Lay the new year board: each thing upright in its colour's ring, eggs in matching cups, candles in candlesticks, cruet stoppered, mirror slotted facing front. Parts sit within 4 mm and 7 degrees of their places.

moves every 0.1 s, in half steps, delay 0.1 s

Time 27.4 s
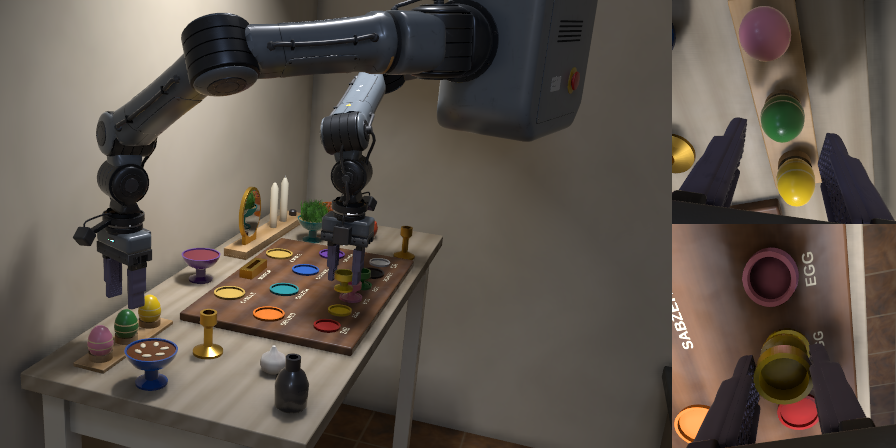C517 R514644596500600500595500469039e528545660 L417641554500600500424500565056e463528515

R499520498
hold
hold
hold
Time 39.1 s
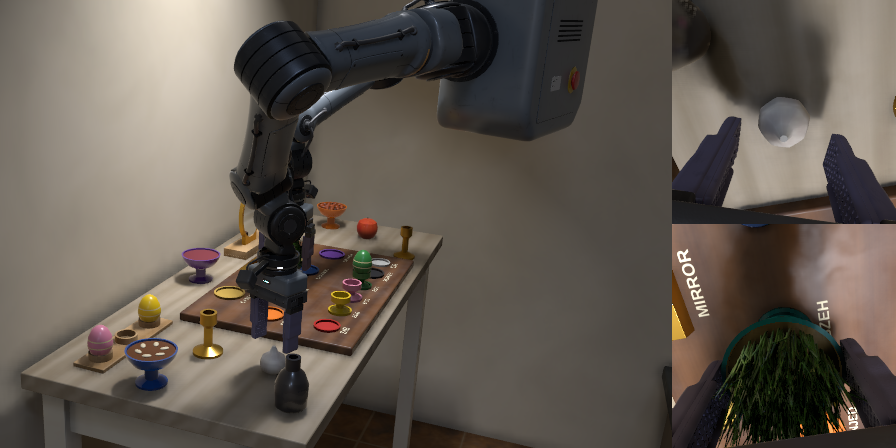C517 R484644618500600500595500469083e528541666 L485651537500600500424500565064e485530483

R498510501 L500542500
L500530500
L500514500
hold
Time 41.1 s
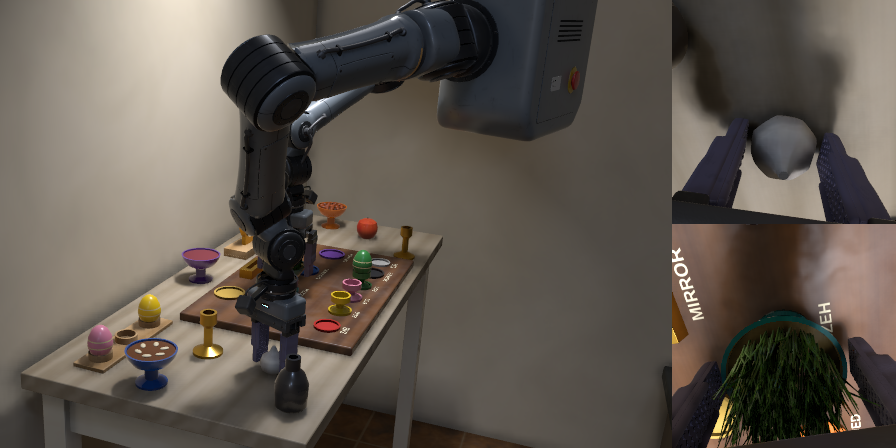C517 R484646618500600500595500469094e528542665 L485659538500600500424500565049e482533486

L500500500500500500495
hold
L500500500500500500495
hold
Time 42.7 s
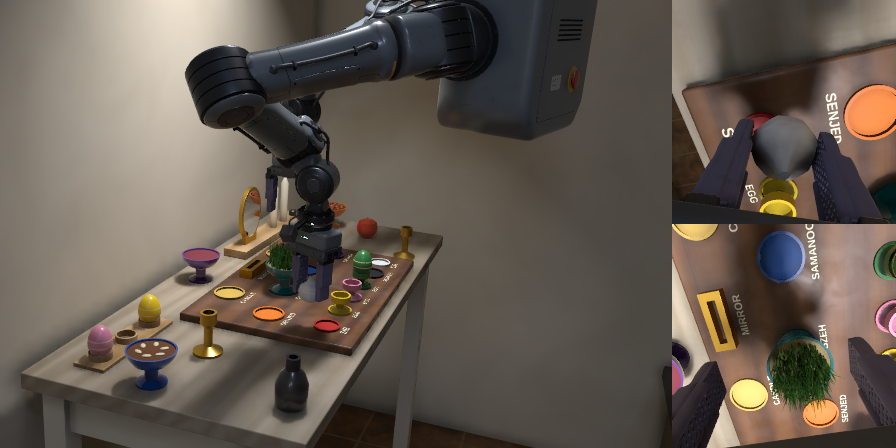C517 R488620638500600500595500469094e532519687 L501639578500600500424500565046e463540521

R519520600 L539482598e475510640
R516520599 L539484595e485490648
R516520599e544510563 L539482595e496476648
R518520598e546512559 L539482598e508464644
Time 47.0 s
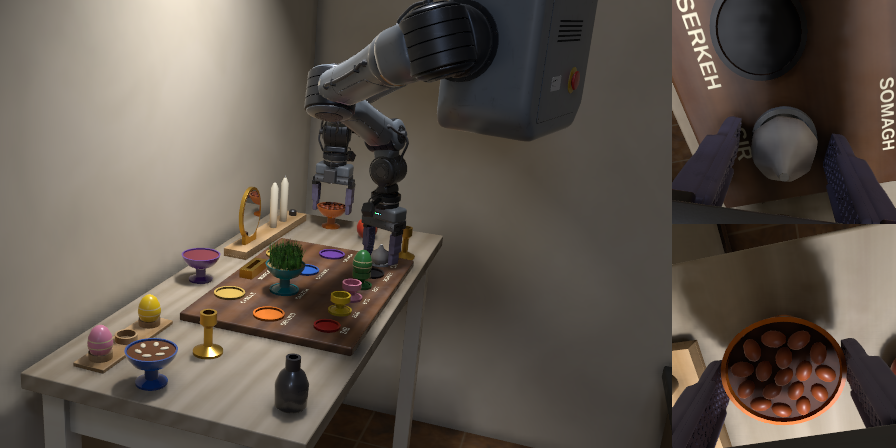C517 R508650749500600500595500469084e562539717 L538655669500600500424500565064e502551614

hold
R500492500 L500492500
R500478500 L500480500
R503458501 L498468501
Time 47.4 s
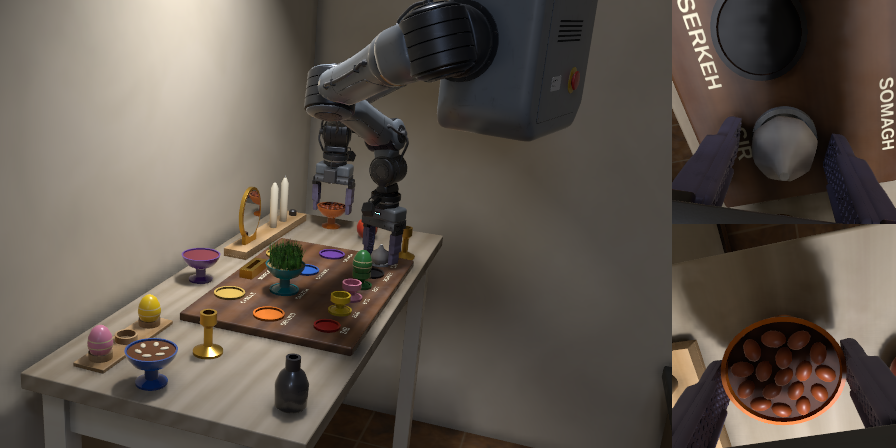C517 R508649749500600500595500469083e563538718 L538653669500600500424500565064e501550614

R511438498 L500460500
R518424494 L501454502
R521414492 L500448500
R522412494 L500450500
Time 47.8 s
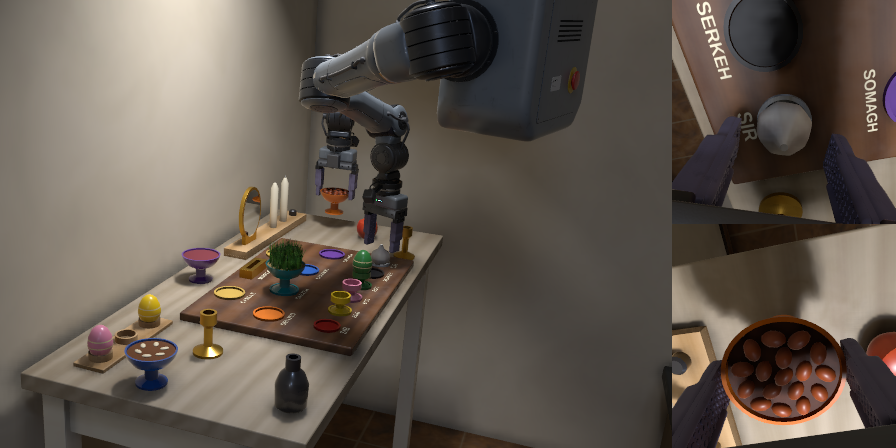C517 R511635748500600500595500469083e572526725 L538644669500600500424500565064e498545614

R522412494 L500460500
R521416492 L500476500
R519424493e535452512
R515438494 L500498500
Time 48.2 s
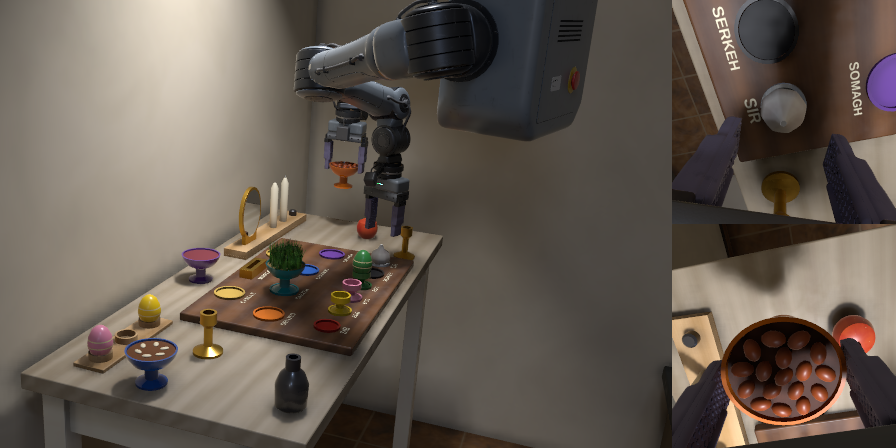C517 R516616747500600500595500469083e582515729 L537637669500600500424500565064e496542614

R510456497 L500500500
R505476497
R502490499
hold
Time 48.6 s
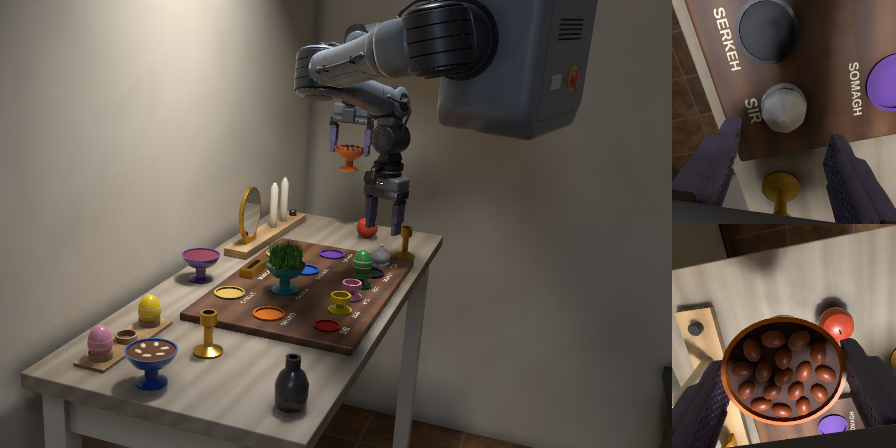C517 R518607746500600500595500469083e584512730 L537636669500600500424500565064e497542614

hold
B500501501
B504507511
B512519529
B519531545
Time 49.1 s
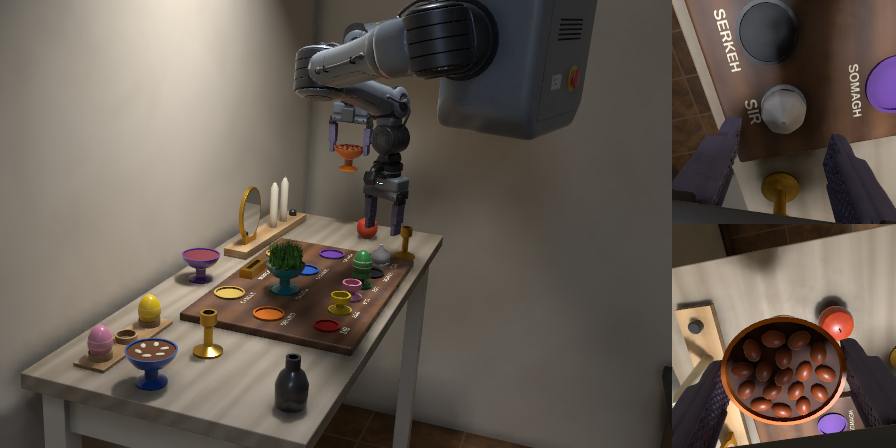C517 R513608744500600500596500471083e575512728 L535636667501600500423500563064e492542609

B522536551
B520533547
B514523534
B506510515
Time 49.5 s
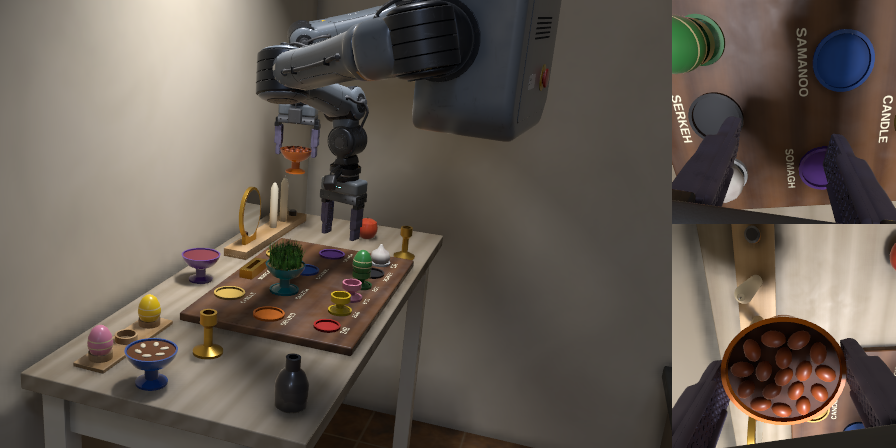C517 R475607723500600500599500485083e542512718 L507636650500600500414500551064e476542588

hold
R506498506
hold
hold
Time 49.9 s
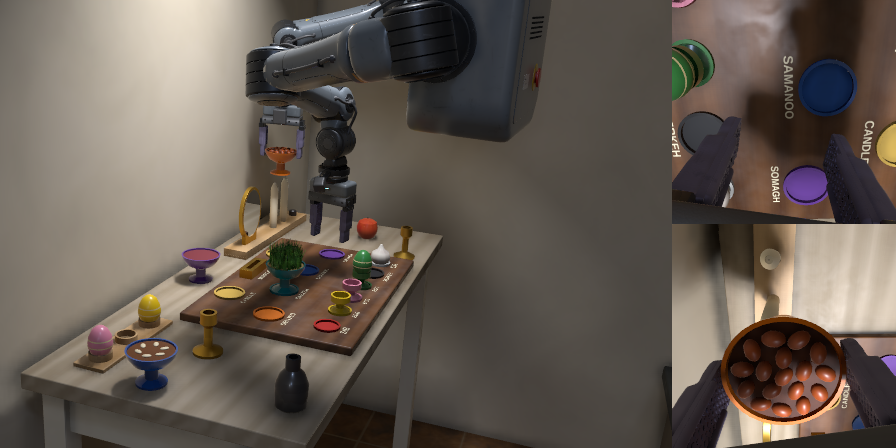C517 R473608722500600500599500486083e542512718 L507636649500600500414500551064e476542588

hold
hold
R500500483 L493492486500500500530
R501500461 L482480468
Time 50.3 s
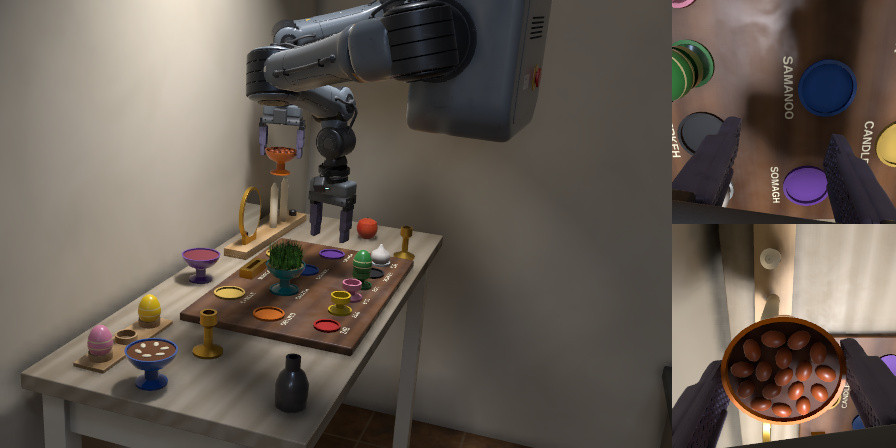C517 R473607722500600500599500486083e541512718 L506636649500600500414500550064e475542587

R502502435 L468468446e449456459
R503502416 L460462430500498500500e440428452
R503502403500502500500 L453464417e439438437
R504504399 L451470411
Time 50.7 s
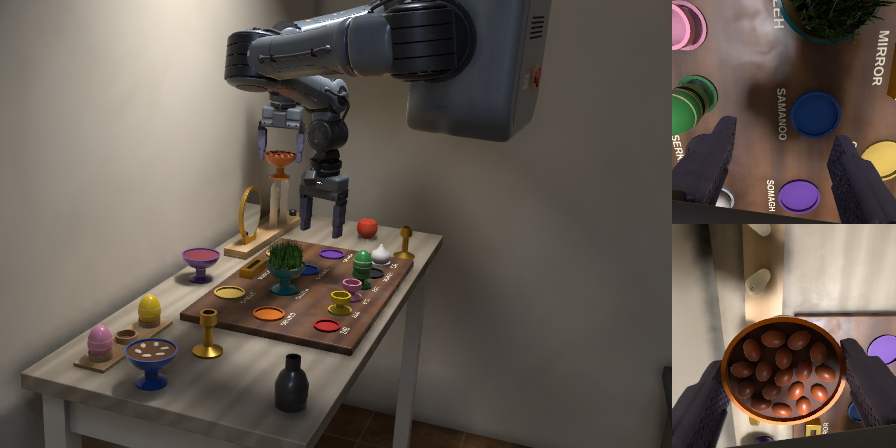C517 R473608706500600500599500486083e540512717 L499629636500600501413500550085e462530576

R504504399 L450480410498498501500
R504502399 L450490408
R504502399e465496479 L450498408499498498500
R506504398497502499500e457484471 L447502406
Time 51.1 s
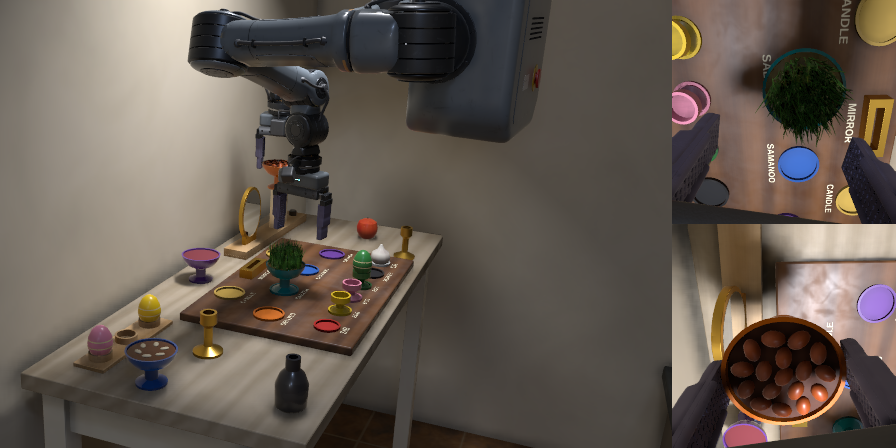C517 R474609683500600500599500486083e534513714 L488625616500600500413500549094e452527555

R504502399e454484466 L447506406500498500500
R504502399e452494462 L450510408
R504504399500500500500 L450514410
R504504399500502500500 L450516410498498501500
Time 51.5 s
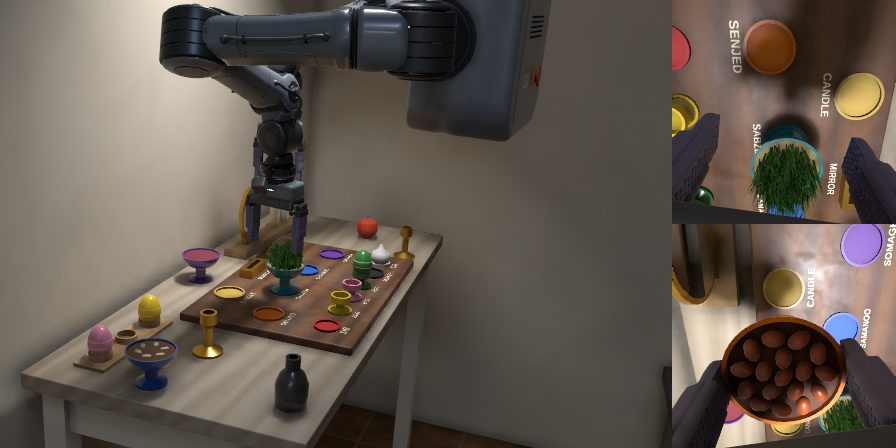C517 R475610661500600500599500485083e523512705 L476627595500600500412500548094e448526532

R504502399 L448518410
R506502398e446494439 L448520408500498500500
R504502399e444482427 L449520406
R502502399e451492429 L449518408500498500500
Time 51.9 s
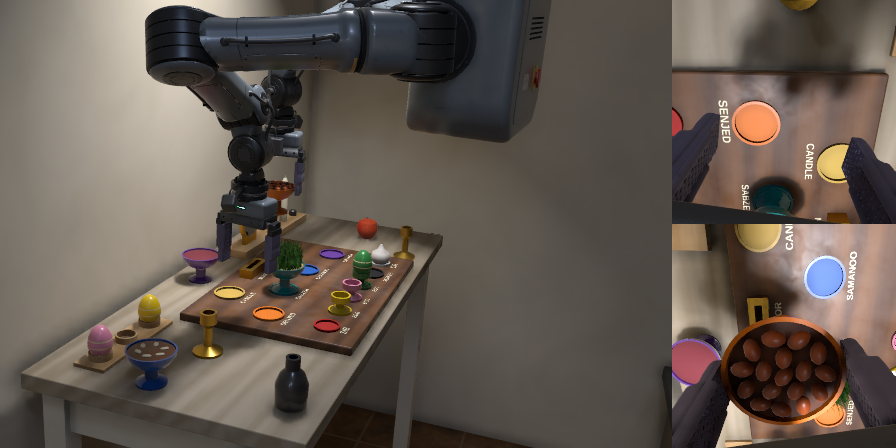C517 R476610638500600500599500484083e511511692 L465631574500600500411500546094e450525510

R504504399500502500500e454508425 L450520410
R506504398e457512428 L452518409500498500500
R504504399e461514421 L448516410
R502512401e466520417 L448522408500498500500
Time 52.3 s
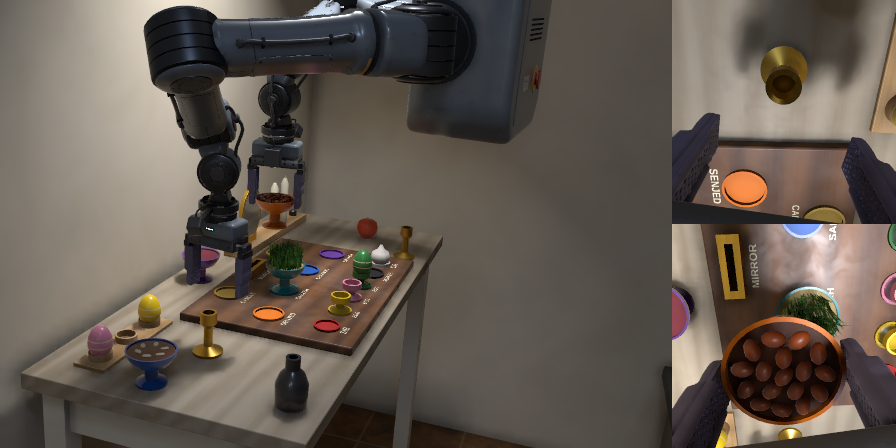C517 R477611616500600500598500483083e502513675 L454635554500600500411500545094e457524491

R506528406e471526419 L451522407
R503544414498502501500 L448516410500498500500
R501566427 L450518414e538514448
R502578442e490566438 L458518419498498501500
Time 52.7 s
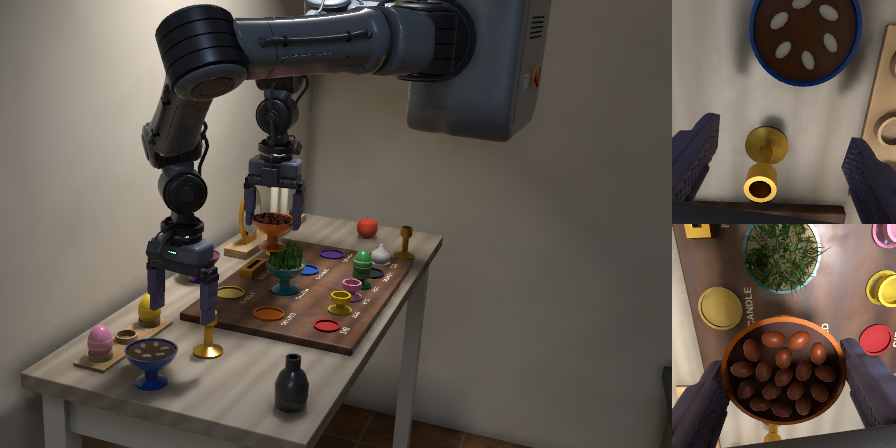C517 R478619595500600500598500482083e496522658 L442639534501600500410500544094e465526478

R502582452 L469514437
R501576461 L476508462501498502500
R501558478501500502500 L487504481
R502540493
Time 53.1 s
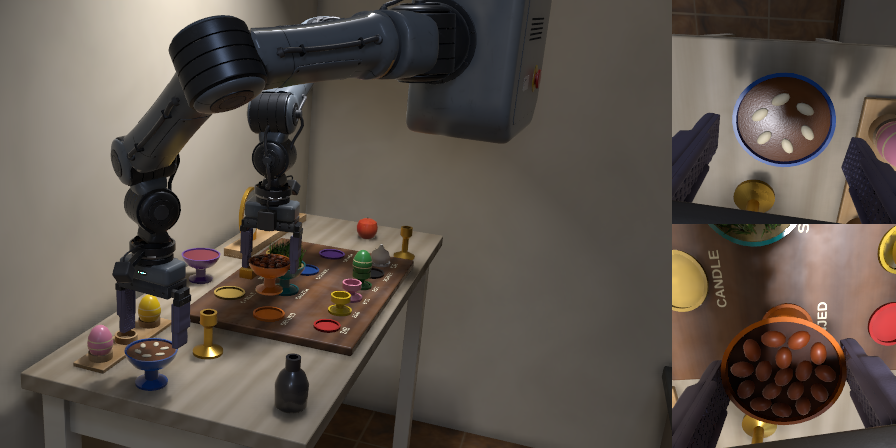C517 R478637585500600500598500482083e496534647 L436642522500600500410500543094e468527473

R501520502
hold
hold
hold
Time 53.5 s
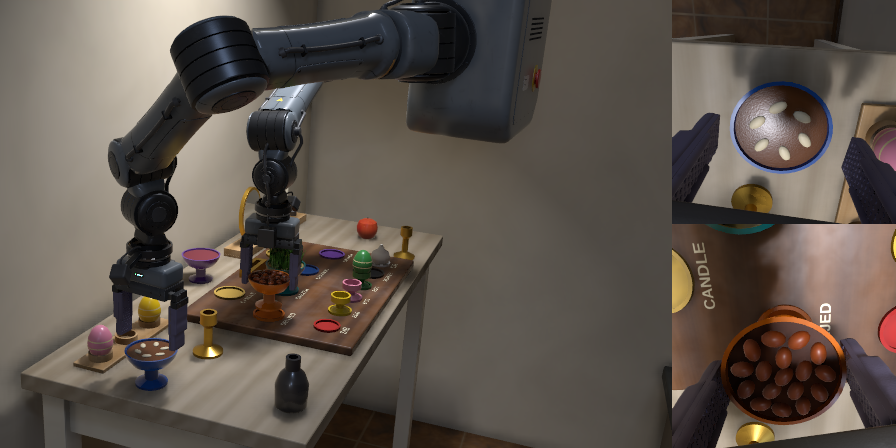C517 R478641585500600500598500482083e496536647 L436642522500600500410500543094e468527473

R500510500 L503516501
R502520499e506524498 L504534501
R502522499e508532497 L504538499
R500518500e506524500 L500532500
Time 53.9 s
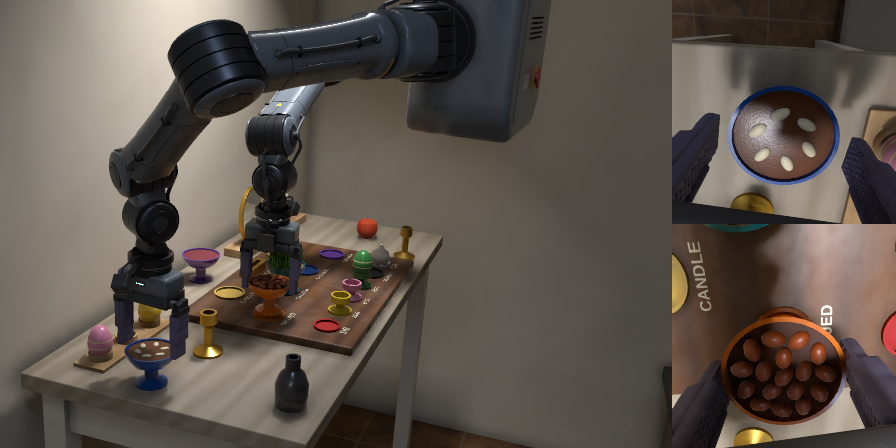C517 R479644585500600500598500482083e498540647 L437648522500600500410500543094e467529475

L498518501
R500502500
hold
hold
R500500500500500500511 L500500500500500500495
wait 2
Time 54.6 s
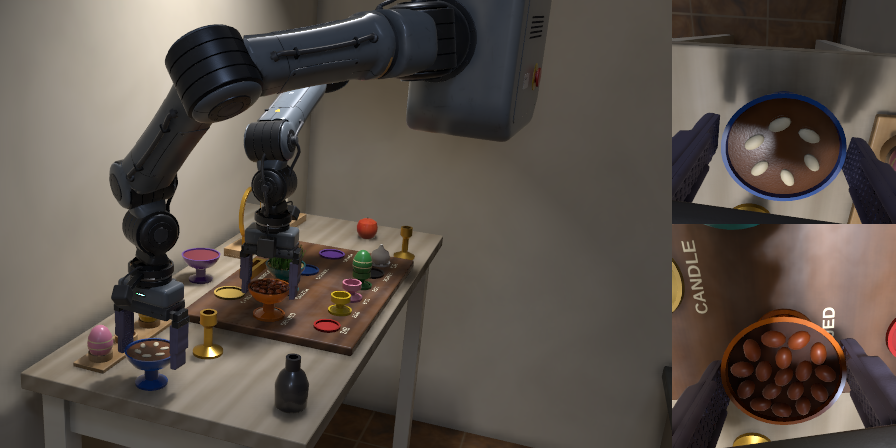C517 R479646585500600500598500482083e498541647 L436650522500600500410500543094e466530476

hold
hold
hold
hold
hold
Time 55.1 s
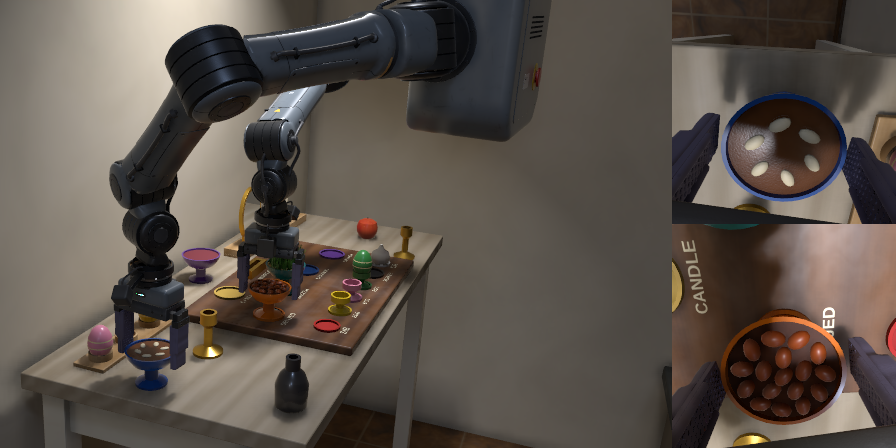C517 R479646585500600500598500482094e498541647 L436650522500600500410500543094e466530476

hold
L500500500500500500495
hold
L500500500500500500495
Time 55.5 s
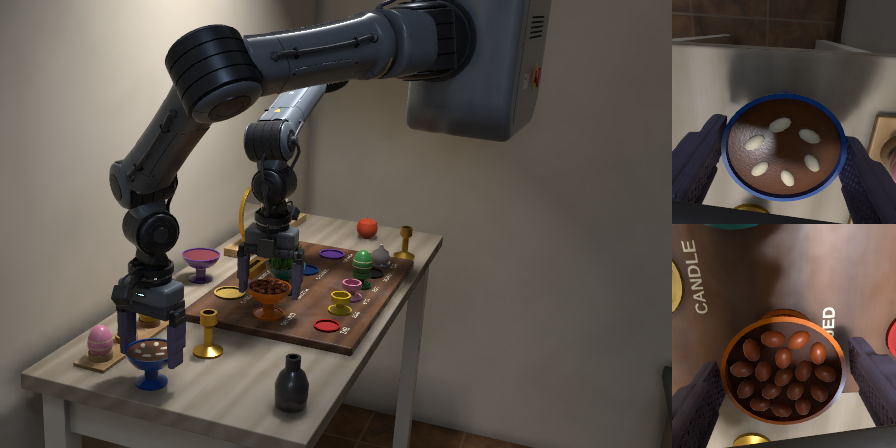C517 R479646585500600500598500482094e498541647 L436650522500600500410500543084e466530476

hold
L500500500500500500495
R500498500 L500496500
R500482500 L501482502
R501462502500500500495 L503464509
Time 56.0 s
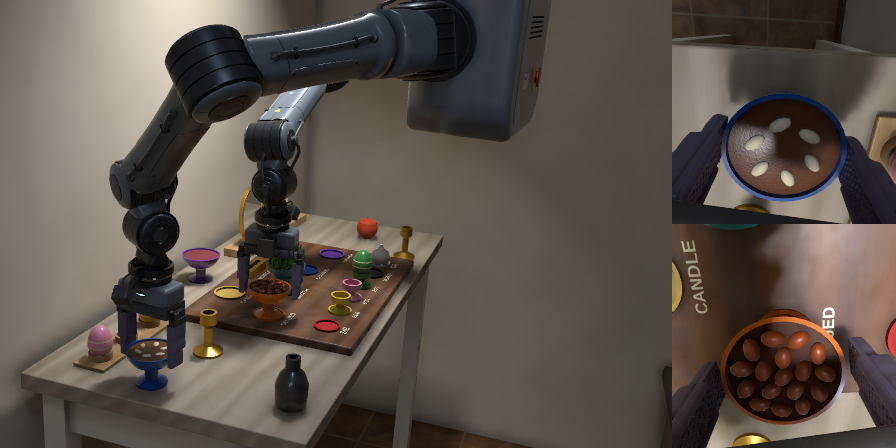C517 R479645585500600500598500482094e498540647 L437650522500600500410500543083e467529476

R501440508 L513450531
R507424519 L524442555
R517426547e498448560 L530436570
R525438574500500500495e504434575 L533436573e477478525
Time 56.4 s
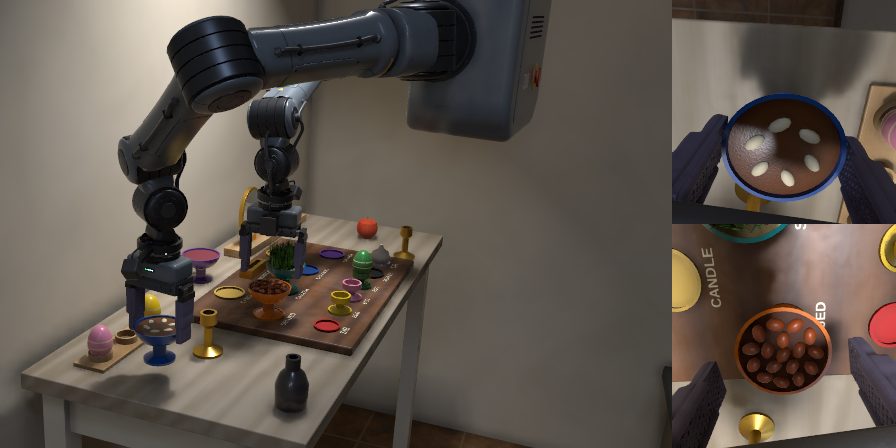C517 R480631588499600500598500482089e497531656 L440638530500600500410500543083e466526476

R532450588e513440583 L535442579
R533462592501500497495e522458590 L536450583
R535478596e531474591 L540462588
R540490598499500498495e541486596 L543474589
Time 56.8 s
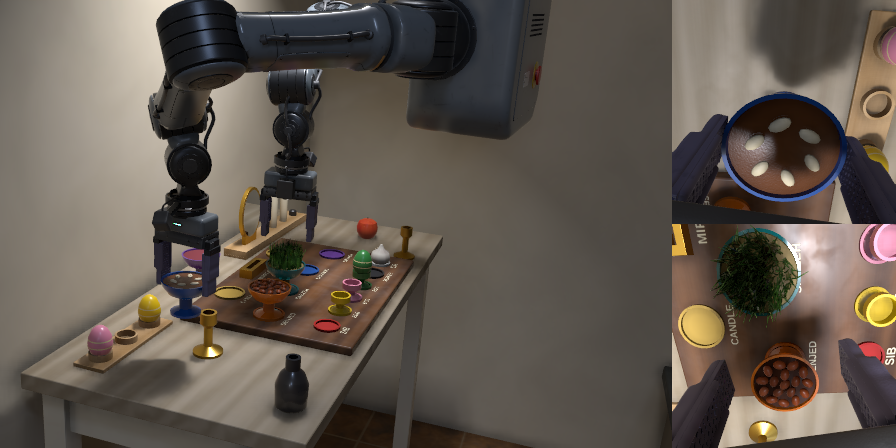C517 R487621608500600500598500482080e502521676 L448626548500600500410500543083e459523486

R535496598e546486592 L540478594
R536506600500500500496 L542484593
R539508601 L545484594
R536512600 L543484595
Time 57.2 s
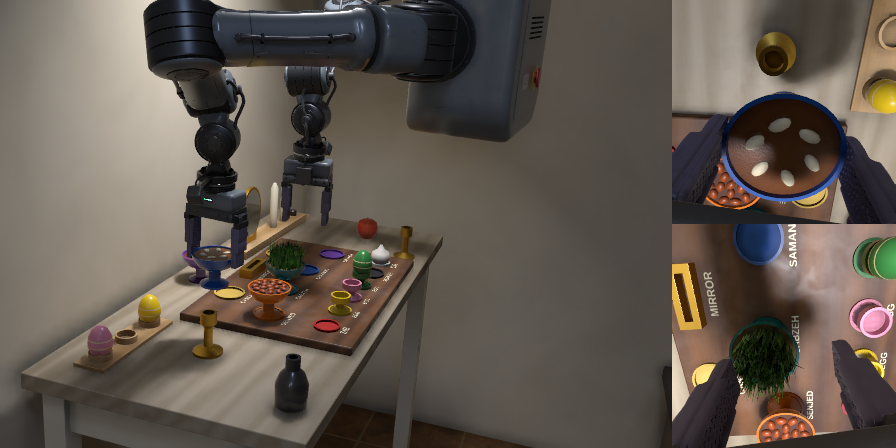C517 R495620630500600500598500482071e514519696 L458621569500600500410500543083e451522505

R535518598 L540484594e479496601
R537522597e582512573 L542484593e486476609
R535522596 L540484594e493472611
R535524598 L542484593
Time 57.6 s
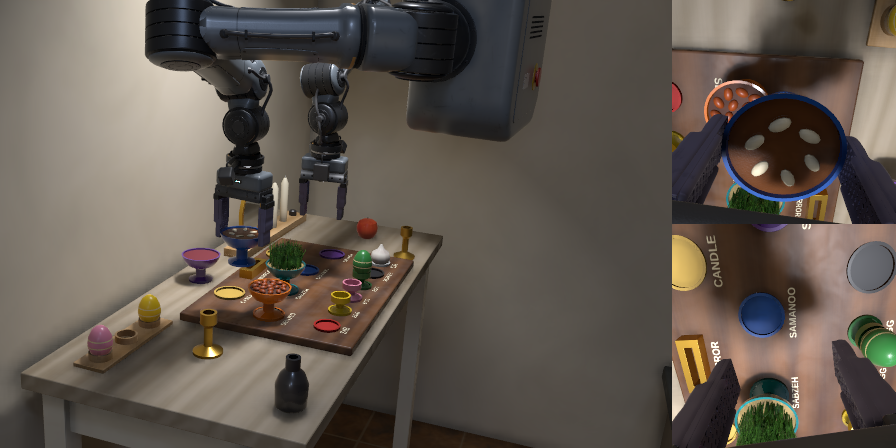C517 R503625652500600500598500482071e532521713 L467618590500600500410500543083e447519529

R535522598 L542482593e511484607
R537522595 L542482593e517472606
R535522598 L540482594e524480602
R534522598 L542484593e528490594
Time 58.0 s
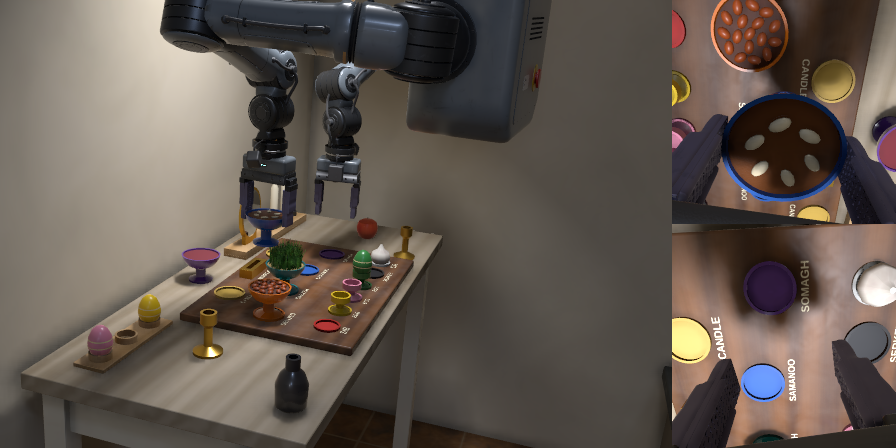C517 R511629673500600499598500482071e553522723 L476614610500600500410500543083e451515552

R535522598e594508523 L544488592e537478595
R535522596e593518517 L542494593e542480593
R537522595e589516510 L538514588e547508587
R537522597 L536538581e545532577
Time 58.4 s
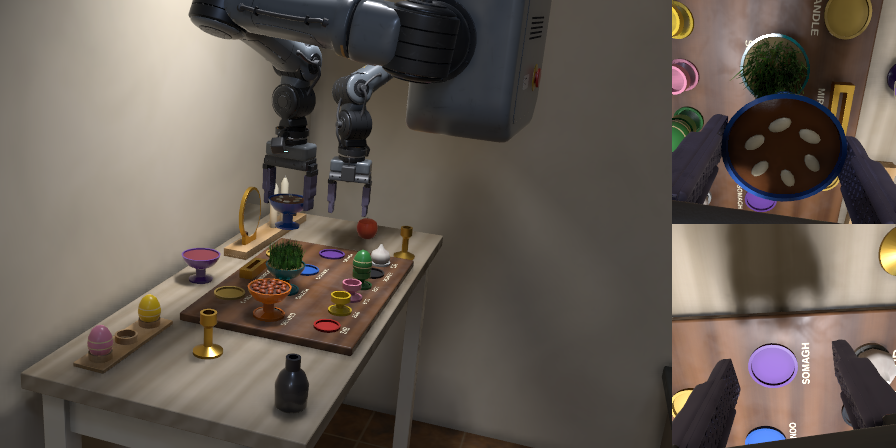C517 R519635695500600500598500482071e574524727 L486613631500600500410500543083e460513573

R535522598 L531564568e542552568
R535524598 L524582555e542566551
R533522592 L519586542
R530520583 L514580533
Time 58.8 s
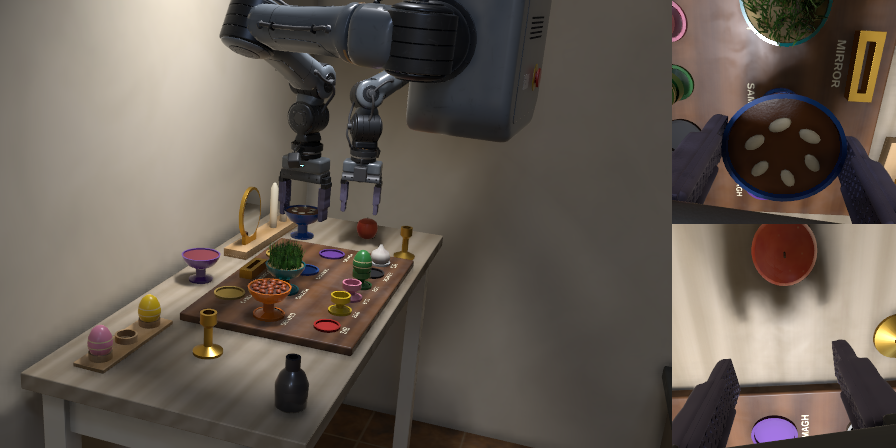C517 R527640716500600499598500482071e585524727 L492628645500600500410501543083e470526586

R525514563e526510497 L507564519e525554516
R516508543 L502544506e511548500
R507504521 L499522496e503530497
hold
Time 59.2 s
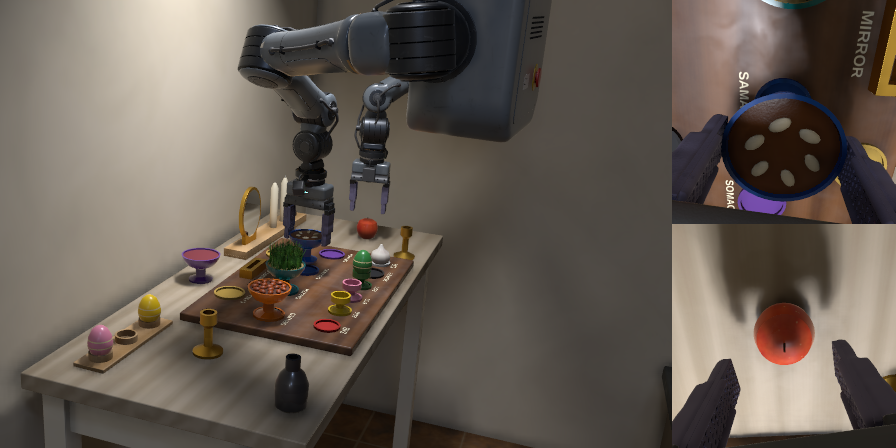C517 R532642729500600499598500482071e589525727 L494641649500600500410500543083e474536588

R498500501
hold
R499504498 L500500500
R500518500 L498508501
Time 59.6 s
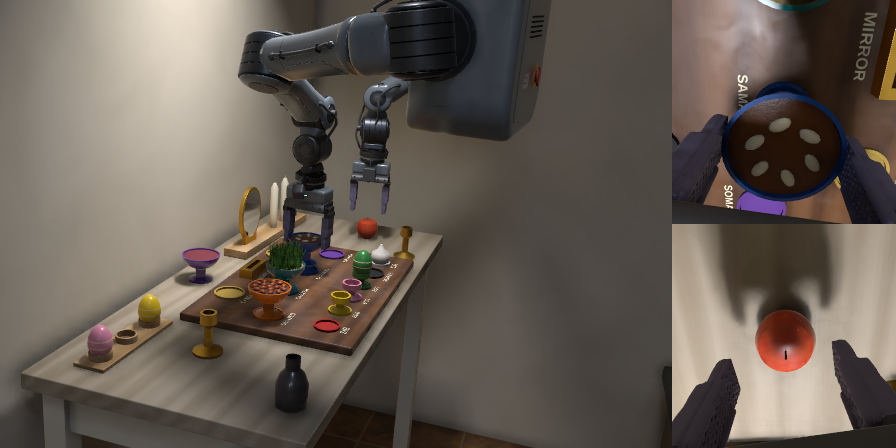C517 R532642729500600500598500482071e589525727 L494641649500600500410500543083e474536588

R502536499 L500518500e504520499
R502552499 L500522500e506528498
R500558500 L500518500e506524498
R498548501 L500510500
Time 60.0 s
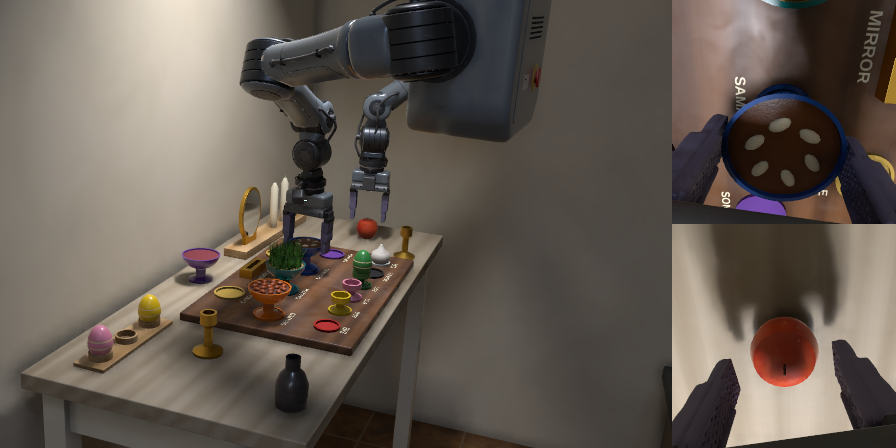C517 R532651729500600500598500482071e583529727 L494645649500600500410500543083e475541587

R500534500
R502518499
hold
R500500500
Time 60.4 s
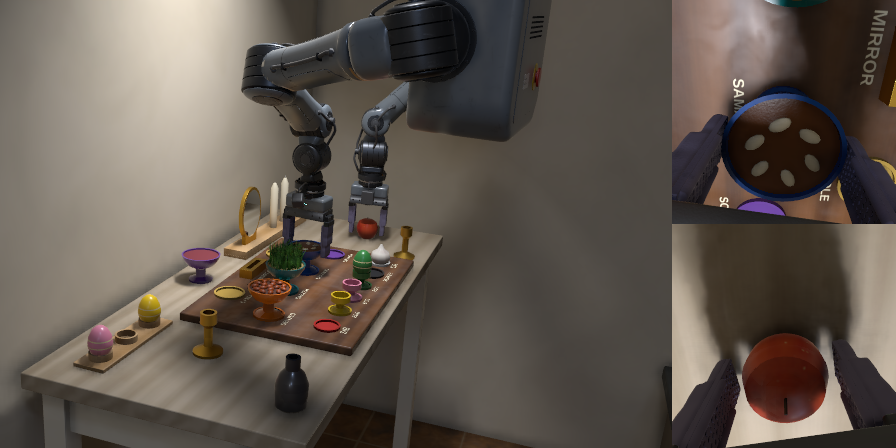C517 R532658729500600500598500482071e581531727 L494646649500600500410500543083e475541587

hold
R498500501500500500495 L498500501500500500511
hold
hold
L500500500
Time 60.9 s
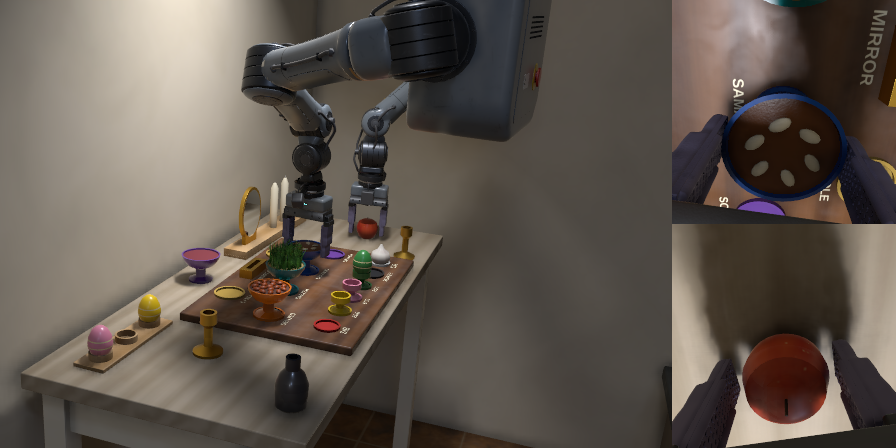C517 R532658729500600500598500482071e581532727 L494646649500600500410500543083e475541587

hold
R500500500500500500495
hold
R500500500500500500495
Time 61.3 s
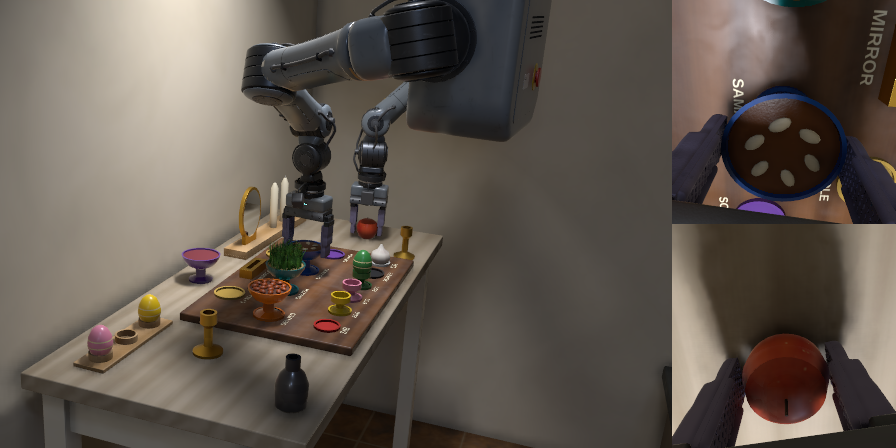C517 R532658729500600500598500482061e580532727 L494646649500600500410500543094e475541587

hold
R500500500500500500495
hold
hold
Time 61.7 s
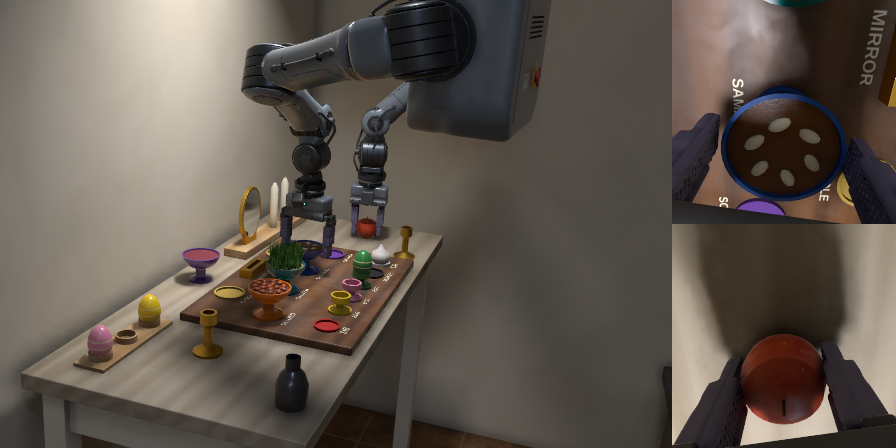C517 R532658729500600500598500482055e580532727 L494646649500600500410500543094e475541587

R500496500 L500496500
R501482497500500500495 L500482500
R499462492 L499464498500500500495
R494444472 L493444492
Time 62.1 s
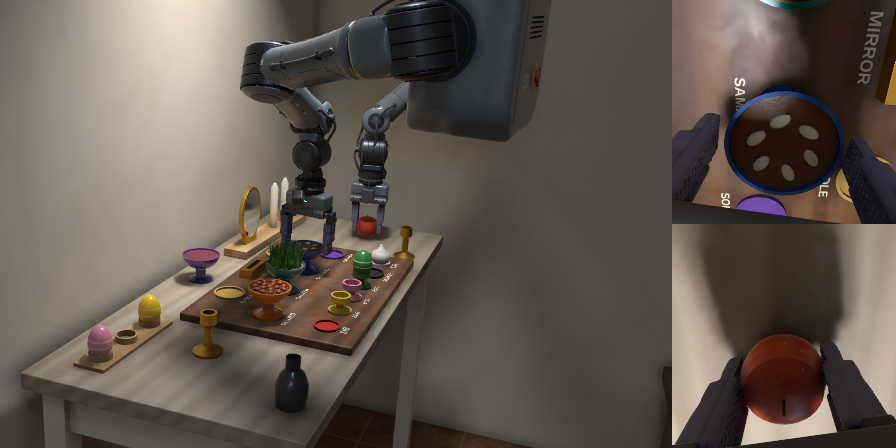C517 R532654728500600500598500482055e583530727 L494642649500600500410500543094e473539586

R489436447 L484430480
R487446422 L468430458
R486464407 L455440440500500500495
R483476400 L446452426e445448431
